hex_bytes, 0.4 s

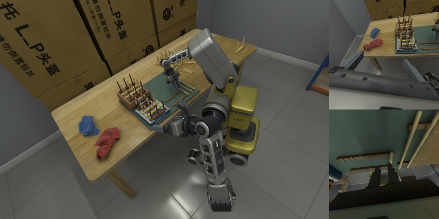R -8 843 972, 38 87 -31, 62 0 78, 20. L -68 565 433, -70 50 52, 71 36 61, 110. Base. Camera 912, -10 74 67, 99 13 0

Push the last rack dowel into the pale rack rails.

7F592B87990A5DF98CD06800800800800800800000800800800
